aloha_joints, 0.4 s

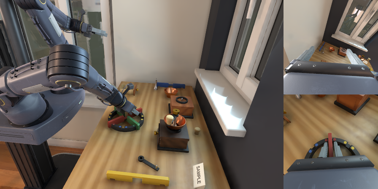R joints 9 64 34 114 38 -30 89, 481 54 29, 47 49 -73, 72 -69 0, 20. L joints 91 -52 -8 145 74 82 83, 251 342 376, 96 15 -24, 21 -95 24, 110. Torso joints 514. Base. Camera 584 -686 529, -8 88 -47, 99 11 3
[1.580, -0.905, -0.132, 2.523, 1.294, 1.425, 1.446, 1.00, 0.158, 1.113, 0.600, 1.990, 0.660, -0.527, 1.556, 0.18, 0.514, 0.000, 0.000, 0.000]

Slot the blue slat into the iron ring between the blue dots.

[1.570, -0.881, -0.098, 2.512, 1.311, 1.410, 1.430, 1.00, 0.150, 1.094, 0.601, 1.996, 0.679, -0.520, 1.554, 0.18, 0.514, 0.000, 0.000, 0.000]
